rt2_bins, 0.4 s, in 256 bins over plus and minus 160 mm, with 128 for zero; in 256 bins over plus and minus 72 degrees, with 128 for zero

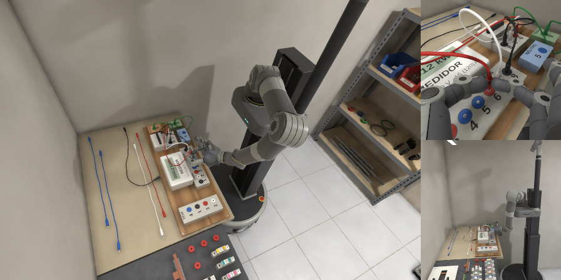R 394 9 945, 60 -67 -44, -76 -64 -6, 4, tips 0 -17 159, 30 93 177, 0 10 161, -30 92 177. Base. Camera 702 679 1952, -34 -55 -76, -91 40 11

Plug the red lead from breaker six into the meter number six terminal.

0 129 127 124 128 128 128 255 128 128 128 128 130 128 128 128 128 128 129 127 128 128 128
